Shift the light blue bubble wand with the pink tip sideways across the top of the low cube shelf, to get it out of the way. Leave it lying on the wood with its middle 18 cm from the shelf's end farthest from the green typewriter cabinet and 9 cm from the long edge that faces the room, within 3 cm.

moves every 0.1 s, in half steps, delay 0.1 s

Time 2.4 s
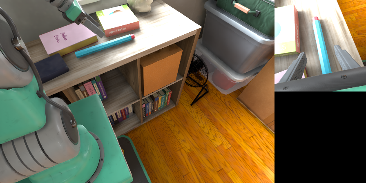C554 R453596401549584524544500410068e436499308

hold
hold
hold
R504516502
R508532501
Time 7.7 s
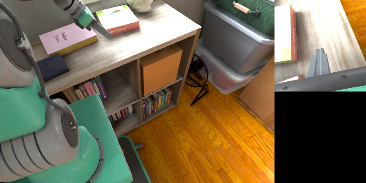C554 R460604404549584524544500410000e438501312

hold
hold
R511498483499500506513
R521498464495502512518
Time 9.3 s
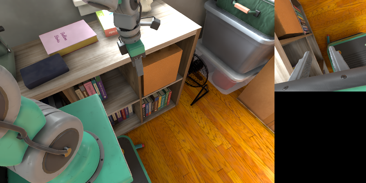C554 R494614356508600506535503406043e454491284

R536602457492506523500
R529608467492506523505
R522612474492506523500
R516614481492506523505
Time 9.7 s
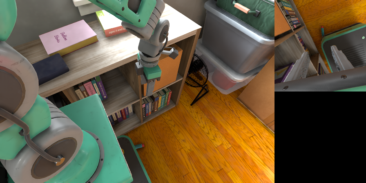C554 R501634348492600500531502405053e467496296

R509614485492504523500
R503614490492504523505
R499606494492506523500
R496588496494506521503
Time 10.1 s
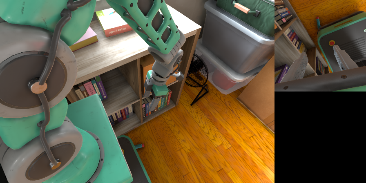C554 R503656345475597494527501404063e485511310

R496566498496504518500
R498546498497502512500
R500524500499502506500
hold
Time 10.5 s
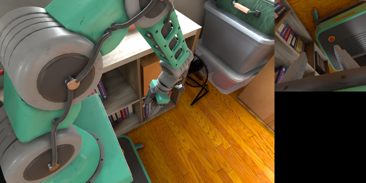C554 R502669344464593491525500403066e496524316

R500500500
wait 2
R500502500
R500506500
R500514500e502512504
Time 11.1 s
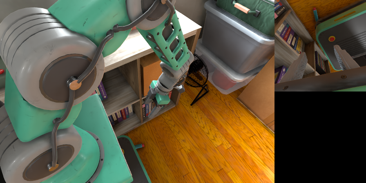C554 R503669344464593491524500403066e497526317

R500522500e502522504
R500530500e502530504
R500534500e502534504
R500534500e502532504
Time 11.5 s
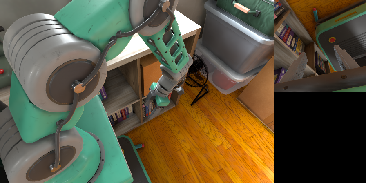C554 R502673344464593491524500403066e497529317

R500528500e500528502
R500524500e500526500
R500526500e500526500
R500526500e500526502
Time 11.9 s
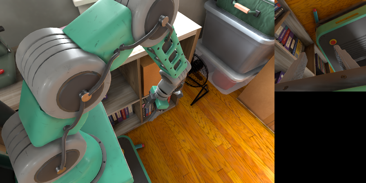C554 R503679344464593491524500403066e497535317

R500524500e500524500
R500522500e500524500
R500524500e500526500
R500522500e500524500
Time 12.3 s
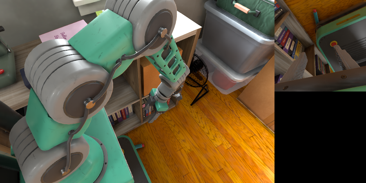C554 R502684344464593491524500403066e498540317

R500522500e500524500
R500524500e500524500
R500524500e500526500
R500526500e500528502
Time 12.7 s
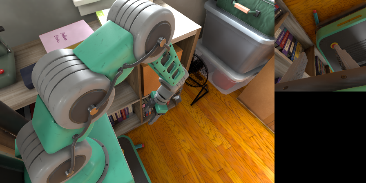C554 R503689344464593491524500403066e498545317

R500524500e500526502
R500524500e500524502
R500520500e500522500
R500522500e500522500
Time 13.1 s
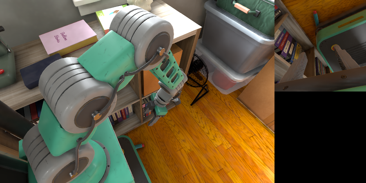C554 R503694345464593491524500403066e498550317

R500522500e500524500
R500524500e500524500
R500524500e500524500
R500524500e500524502
